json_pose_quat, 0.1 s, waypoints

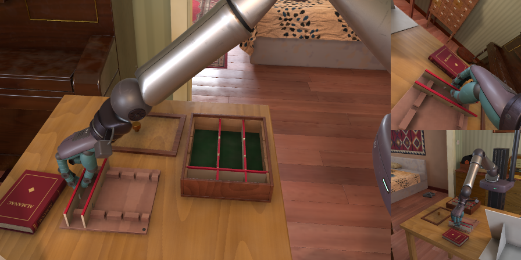R 738 110 36, 5 0 -100, 99 13 5, 0, tips 15 40 124, 23 54 125, 7 54 125, -10 40 62, -21 39 56. Camera 392 621 589, 16 -79 -59, -98 -21 1
{"arm": {"position": [0.738, 0.110, 0.036], "rotation": [0.017, 0.660, 0.751, 0.019], "gripper": 0.000, "thumb": [0.015, 0.040, 0.124], "index": [0.023, 0.054, 0.125], "middle": [0.007, 0.054, 0.125], "ring": [-0.010, 0.040, 0.062], "little": [-0.021, 0.039, 0.056]}}

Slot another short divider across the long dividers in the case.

{"arm": {"position": [0.735, 0.109, 0.082], "rotation": [0.018, 0.656, 0.754, 0.021], "thumb": [0.017, 0.054, 0.119], "index": [0.022, 0.046, 0.123], "middle": [0.006, 0.047, 0.122], "ring": [-0.010, 0.040, 0.058], "little": [-0.021, 0.040, 0.053]}}
